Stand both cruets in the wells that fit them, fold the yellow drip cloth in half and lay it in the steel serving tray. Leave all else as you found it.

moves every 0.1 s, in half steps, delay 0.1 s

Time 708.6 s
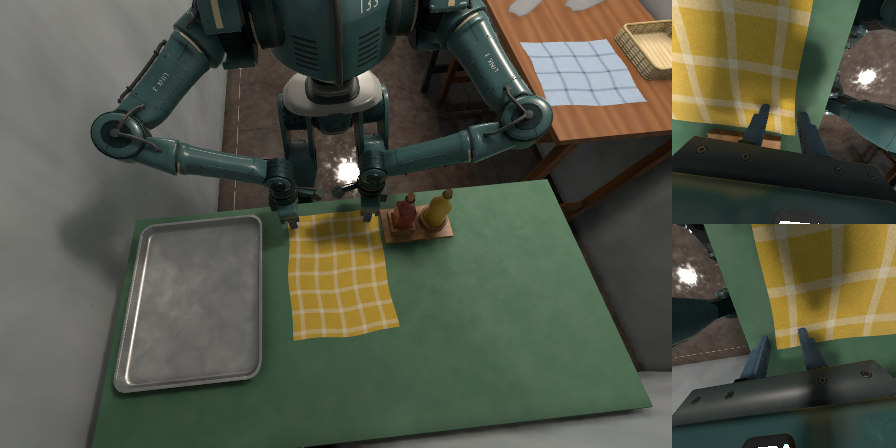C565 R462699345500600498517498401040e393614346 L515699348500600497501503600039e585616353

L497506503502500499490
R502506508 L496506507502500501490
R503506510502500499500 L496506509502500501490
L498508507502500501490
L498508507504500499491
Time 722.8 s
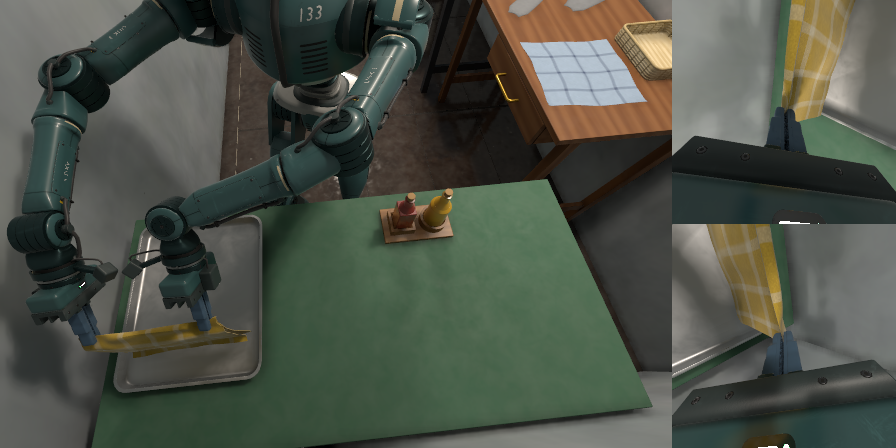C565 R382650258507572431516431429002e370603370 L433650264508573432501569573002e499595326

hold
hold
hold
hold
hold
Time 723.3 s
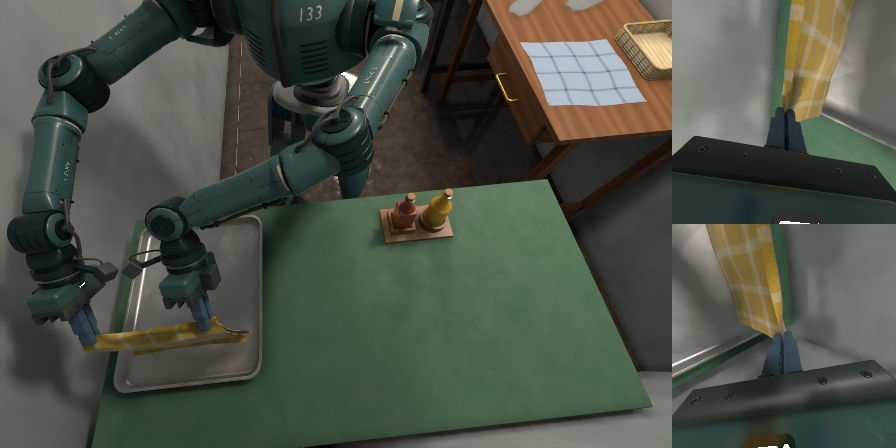C565 R382650258507572431516431429002e370603370 L433650264508573432501569573002e499595326

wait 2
R497512505 L497512505
R495526514 L495526514
R493544529504500501500 L491542529504500501500
R493554543511498501500 L491552544511500501500
R493558553517498502500 L492556556517500502500
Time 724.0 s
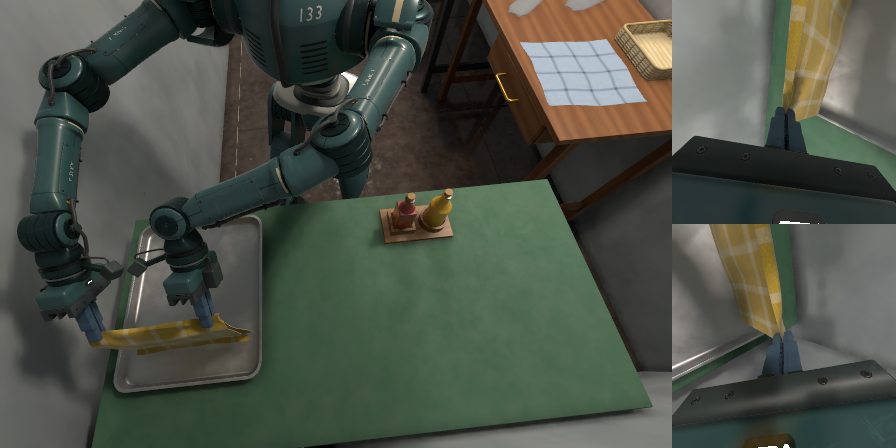C565 R381656262507574433516433428002e367605373 L432656268507574433500567574002e498599326

R492556558519500501500 L493556560519500503500
R493554560519500503500 L493554562519500503500
R495556559519500503500 L493556562521500501500
R495554559519500501500 L493554560519500501500
R493556560521500501500 L493554562519500501500
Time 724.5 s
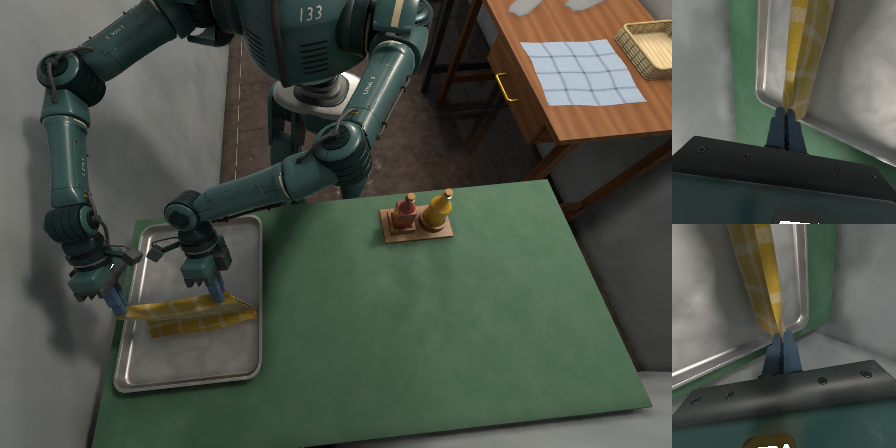C565 R380671277506584446518446418002e361607379 L430670283506584447499553584002e498605327

R493554560521500501500 L493552560519500503500
R493554560519500503500 L493554560521502503500
R493554560519500503500 L493554560519500503500
R493554560519500503500 L493554562519500501500
R493552560519500501500 L493552562519500501500
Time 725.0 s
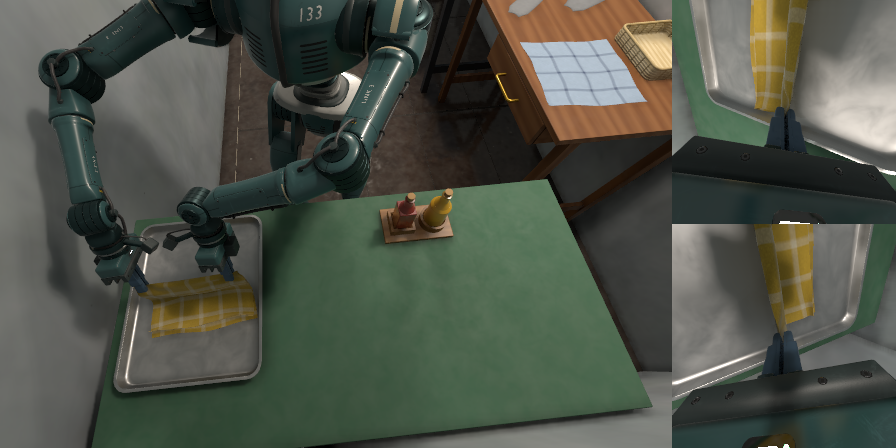C565 R378685293504592461519461410002e358610384 L429684299504592462498538592002e498613328

R495552559519500501500 L495550559519500501500
R496542547515500502500 L496540547515500502500
R498528532511500501500 L497528534511500501500
R498516517 L498514517506500500500
R498506507 L500506506
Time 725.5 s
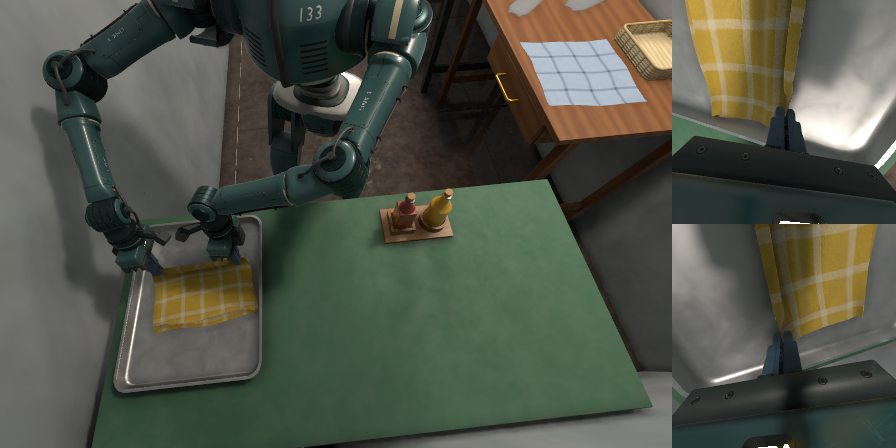C565 R377695305503596473519473406002e357612386 L427695311503597474498526597002e497619330

R498500501502500499500 L500500500
hold
hold
R500500500500500500526 L500500500500500500526
hold
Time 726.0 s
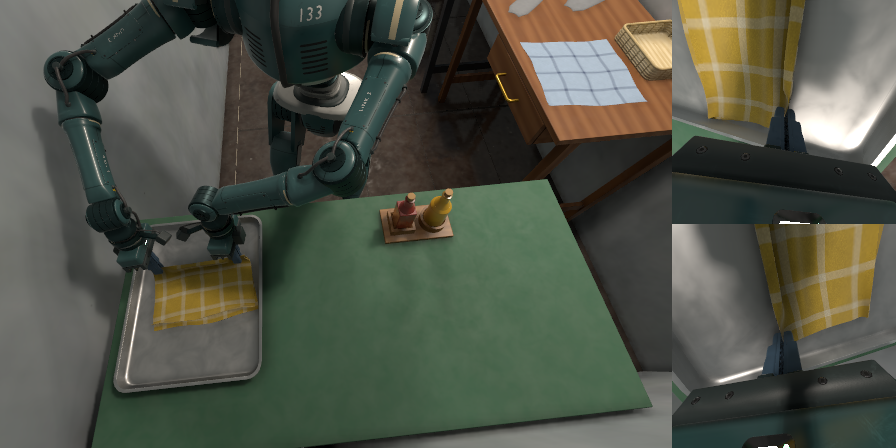C565 R376696306503597474519474405002e357612386 L427695311503597474498526597004e497619330

hold
hold
hold
hold
R502498499 L500498500
R501490502 L501490502
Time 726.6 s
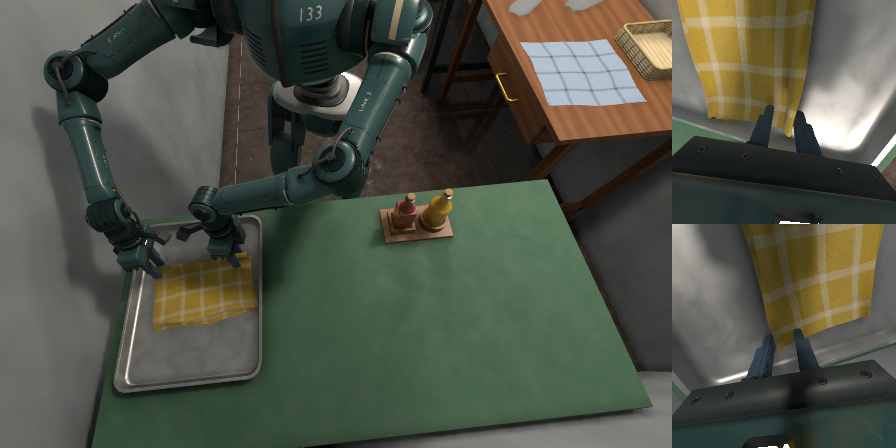C565 R376696306503597474519474405028e357612386 L427695311503597474498526597028e497619330

R499476504498500501532 L499476504500500500532
R498452509e484468517 L498452509
R499430513 L499430513
R499412511 L499414511
R500406506 L500408506
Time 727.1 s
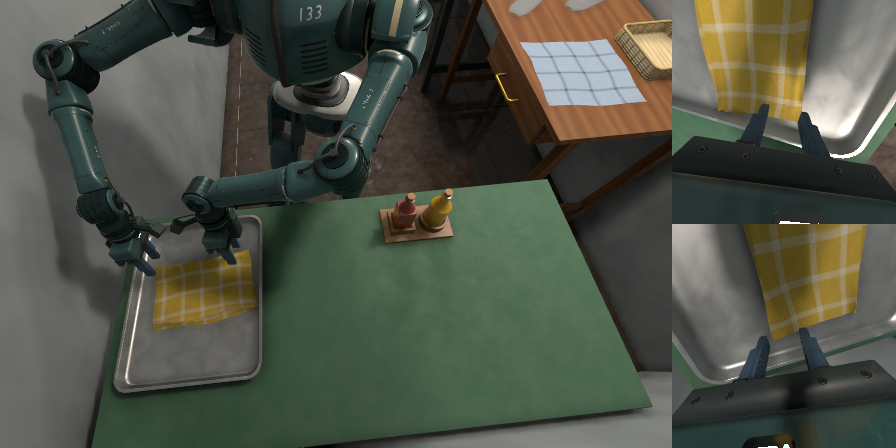C565 R376684308503596473519473406051e353605390 L427683313503597474498526597051e499611327

R501410502 L499410502
R501420502502500499500 L500420500
R500442500 L500442500
R500464500 L500464500
R500484500 L500484500
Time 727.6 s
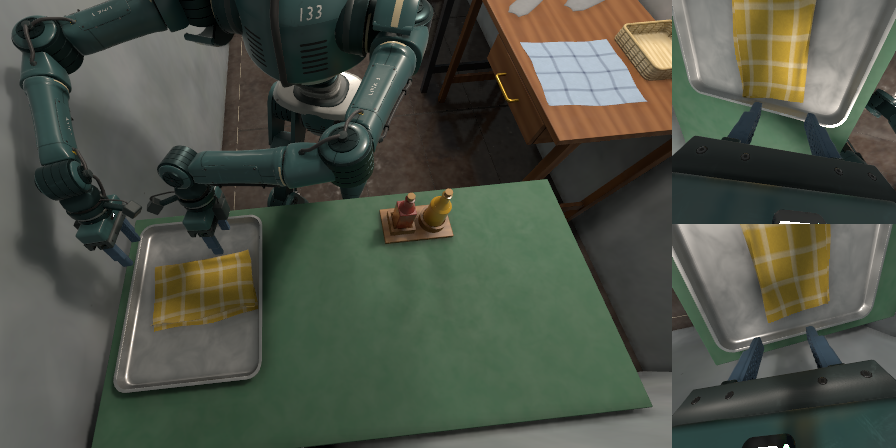C565 R376664308503596474519474405060e351598393 L427664314503597474498526597060e500602325

hold
hold
hold
hold
hold
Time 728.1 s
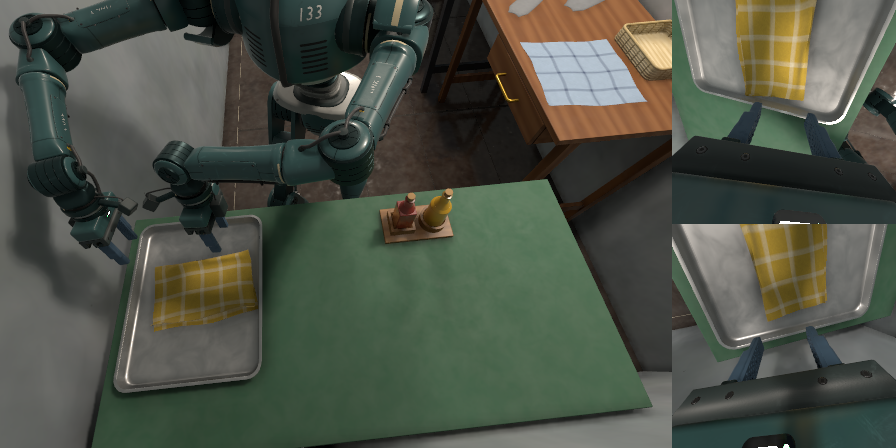C565 R376663308503597474519474405060e351598393 L427662314503597474498526597060e500601325

hold
hold
hold
hold
hold
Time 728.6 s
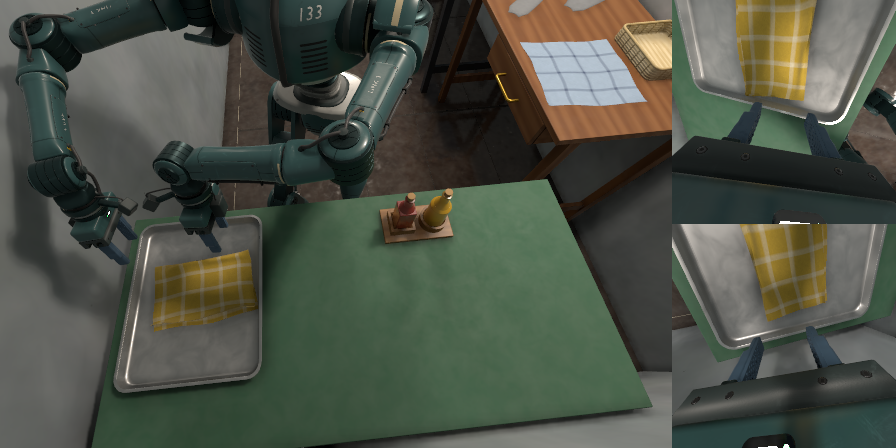C565 R376663308503597474519474405060e351598393 L427662314503597474498526597060e500601325

done
